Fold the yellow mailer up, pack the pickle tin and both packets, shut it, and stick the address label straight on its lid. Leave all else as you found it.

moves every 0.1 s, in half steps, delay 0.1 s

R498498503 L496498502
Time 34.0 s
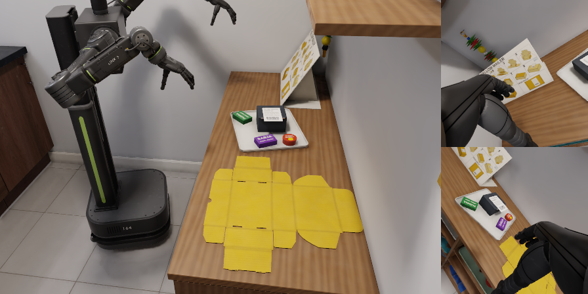C534 R459622532500600500599500516081t513490603i518589604m503590605r489590602l476588586e373612508 L500600649500600500401500484081t513510603i518411604m503410605r489410602l476412586e425553702

B500498500
B501494499
B503489497
R498500496 L500500497 B504483495
B505477493
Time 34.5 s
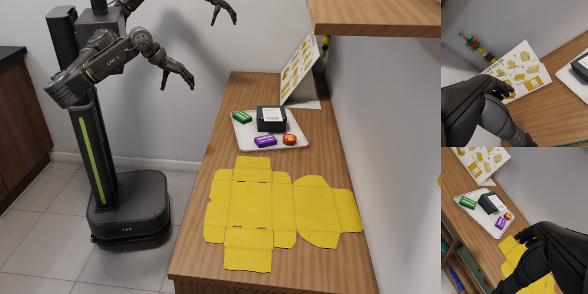C534 R460621528500600500599500515081t513490603i518589604m503590605r489590602l476588586e374612504 L502599645500600500401500485081t513510603i518411604m503410605r489410602l476412586e427553697

B507471492
B508466491
B509460490
B509456488
B510452487
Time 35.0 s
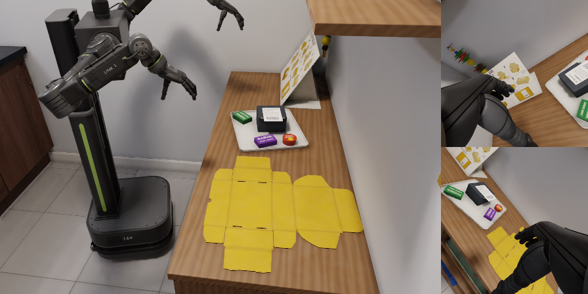C534 R463621506500600500599500512081t513490603i518589604m503590605r489590602l476588586e376612486 L509600622500600500401500488081t513510603i518411604m503410605r489410602l476412586e436553677

B511448486
B512444485
B513441484
B513438484
B514436483
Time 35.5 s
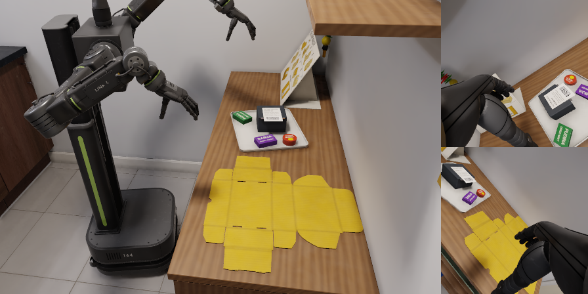C534 R467622472500600500600500506081t513490603i518589604m503590605r489590602l476588586e378612457 L519600585500600500400500494081t513510603i518411604m503410605r489410602l476412586e449553644

B514435483
B514434482
B514433482
R498498503 B514434482
B514434483
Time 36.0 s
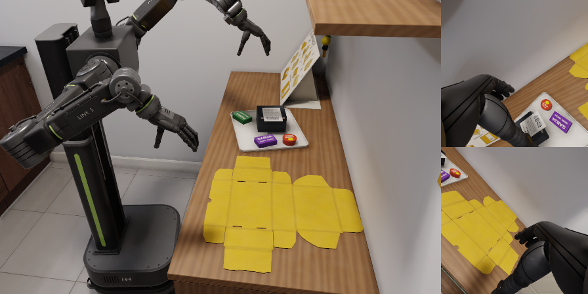C534 R468622432500600500600500500081t513490603i518589604m503590605r489590602l476588586e379612423 L528600541500600500400500500081t513510603i518411604m503410605r489410602l476412586e462553605

B514435483
B514437483
B513440484
B513442485
B512445486
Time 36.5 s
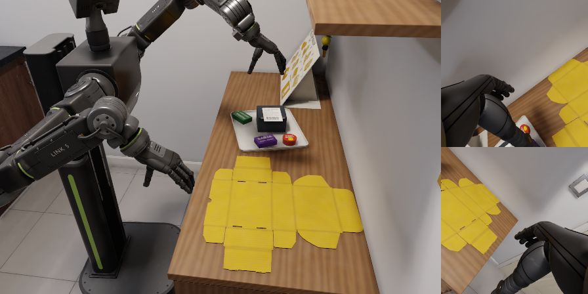C534 R468622395500600500600500494081t513490603i518589604m503590605r489590602l476588586e378612391 L534600500500600500400500506081t513510603i518411604m503410605r489410602l476412586e471553568

B511449486
B510453487
B509457488
B508462490
B507467492
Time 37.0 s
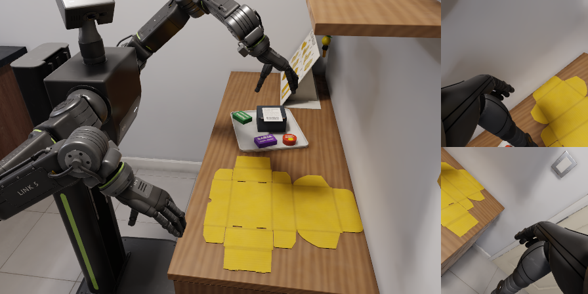C534 R466622367500600501599500489081t513490603i518589604m503590605r489590602l476588586e376612367 L536600469500600500401500511081t513510603i518411604m503410605r489410602l476412586e477553541

B506473493
B505479494
B504484495
B503490497
hold
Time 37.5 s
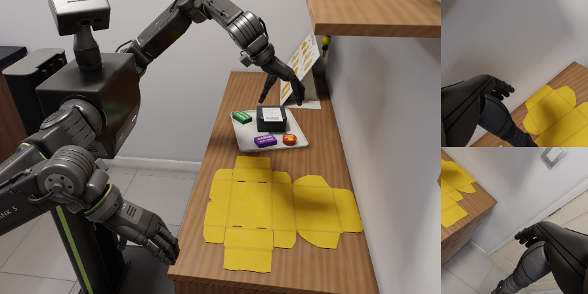C534 R464622355500600500599500487081t513490603i518589604m503590605r489590602l476588586e375612357 L537600456500600500401500513081t513510603i518411604m503410605r489410602l476412586e479553528

hold
hold
hold
hold
hold
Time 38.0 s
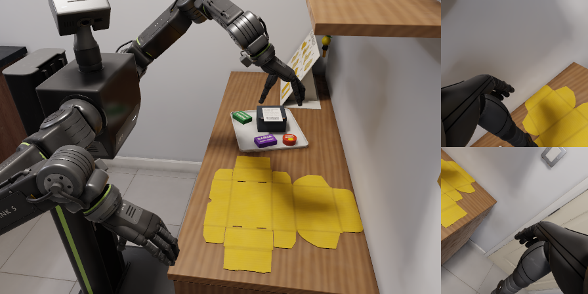C534 R464622355500600500599500487081t513490603i518589604m503590605r489590602l476588586e375612357 L537600456500600500401500513081t513510603i518411604m503410605r489410602l476412586e480553528

hold
hold
hold
R498494503 L498494503
R499480502e500482500 L497480500e501484496
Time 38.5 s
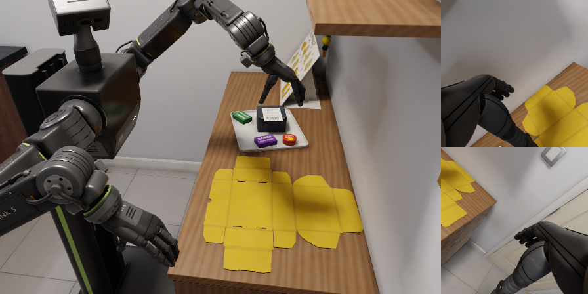C534 R464622355500600500599500487081t513490603i518589604m503590605r489590602l476588586e375612357 L537599456500600500401500513081t513510603i518411604m503410605r489410602l476412586e479553528

R499462502e501464498 L497464500e501466496
R499448502e501450498 L498450503e501452498
R498448503e500448500 L496450505e501450498
R498458503e499458502 L499458504e501458498
L498476503
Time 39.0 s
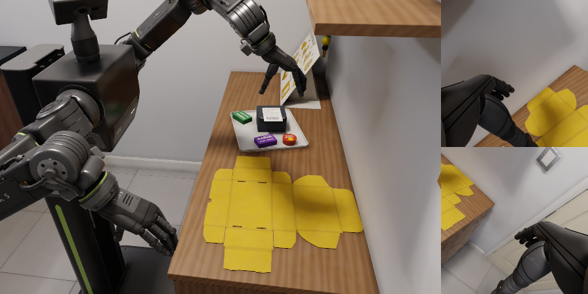C534 R465613355500600500599500487081t513490603i518589604m503590605r489590602l476588586e375603357 L537591456500600500401500513081t513510603i518411604m503410605r489410602l476412586e479544528

hold
hold
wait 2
L498498503
L498502503
L496512499500504503500
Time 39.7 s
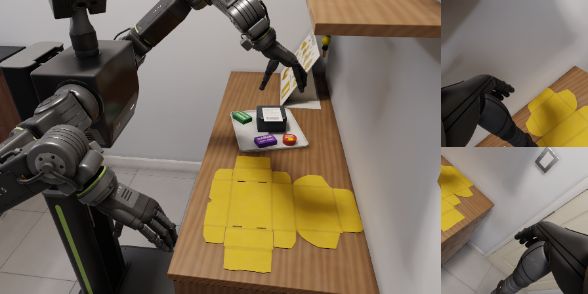C534 R465612355500600500599500487081t513490603i518589604m503590605r489590602l476588586e375602357 L537590456500600500401500513081t513510603i518411604m503410605r489410602l476412586e479543528

L494528495499512507500e521526509
L489548491497520510500e535546517
L485570491495528514500e548566527
L480586490492534517500e554586534
L476596492489538517500e557606541
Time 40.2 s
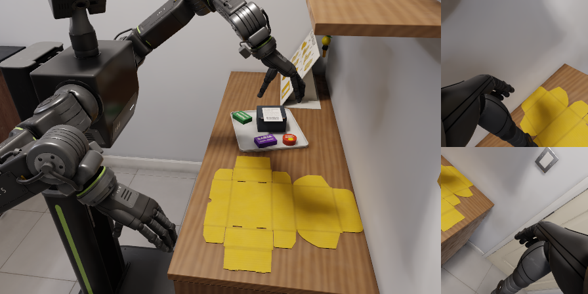C534 R465612355500600500599500487081t513490603i518589604m503590605r489590602l476588586e375602357 L535599454494600499403494524081t513510603i518411604m503410605r489410602l476412586e486552532

L474600495484540518500e555626550
L473604502479542514500e549644558
L476602512476540512500e536660568
L479600524474536505500e519670573
L485598542473530499500e498678577
